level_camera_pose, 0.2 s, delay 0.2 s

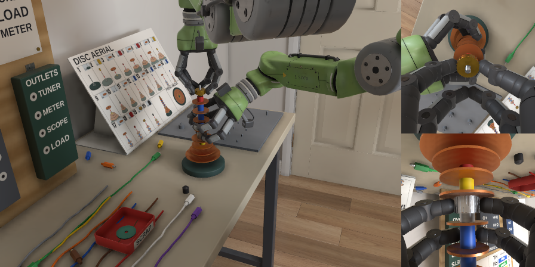R -32 415 860, -81 52 -29, 34 0 -94, 21, tips 18 -19 131, 18 18 131, -18 15 130, -18 -15 130. L -15 307 886, 0 100 0, -100 0 -5, 20, tips 18 17 146, 18 -19 146, -18 -4 146, -18 7 146. Base. Camera 520, -2 44 90, 100 4 0
R492604465419552471534500406021t500500500i500500500m500500500r500500500 L496577471500600500400500495020t500500500i500500500m500500500r500500500 B500500500

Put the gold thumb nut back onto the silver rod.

R492604465419552471534500406017t500501500i500497499 L500577469500600500439500579005t500489496i500516494m500516492r500485493
